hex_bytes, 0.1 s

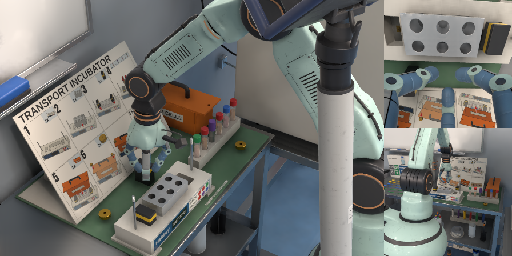R -107 973 1127, -5 100 -2, -85 -5 -52, 24, tips 0 -22 146, 17 10 145, -16 10 146. Base. Camera 1884, 0 60 80, 100 0 0

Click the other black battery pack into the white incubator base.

6F67A08037E2800871B46800800800800800800800800800800800800
